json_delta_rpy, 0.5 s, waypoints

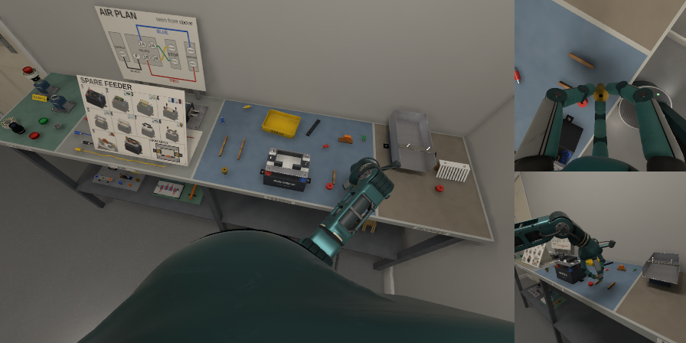R 423 -418 951, 14 -18 -97, -90 40 -20, 20, tips 0 -18 152, 17 10 153, -15 9 152. Base. Camera 97 -11 1688, 51 -8 -86, -16 -99 0

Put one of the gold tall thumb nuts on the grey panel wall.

{"arm": {"position": {"x": 56.2, "y": 67.4, "z": 49.1}, "rotation": {"roll": -23.4, "pitch": -0.7, "yaw": 32.9}, "grip": 0.03, "thumb": {"thumb_x": 0.0, "thumb_y": 6.2, "thumb_z": -2.5}, "index": {"index_x": -8.8, "index_y": -5.9, "index_z": -4.1}, "middle": {"middle_x": 6.3, "middle_y": -3.9, "middle_z": -3.0}}, "base": {"forward": 0.1, "left": 0.0, "turn_left": 0.0}}
